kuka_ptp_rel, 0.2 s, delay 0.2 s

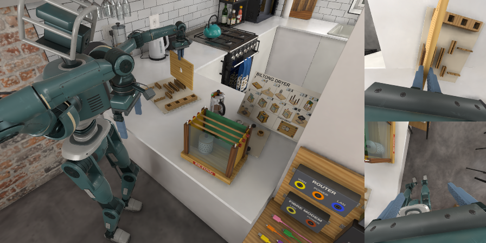R joints 150 46 -118 109 -48 96 -125, 357 -207 439, 0 0 -100, 0 -100 0, 110. L joints 100 90 -91 57 -95 98 103, 308 719 248, 0 0 -100, -69 -72 0, 11. Torso joints 488. Base. Camera 636 -695 899, -17 74 -65, 98 22 0

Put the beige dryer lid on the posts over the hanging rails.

L: PTP_REL {A1 0.78, A2 -1.03, A3 2.41, A4 6.92, A5 0.83, A6 3.66, A7 7.92}
L: GRIP(0.1)
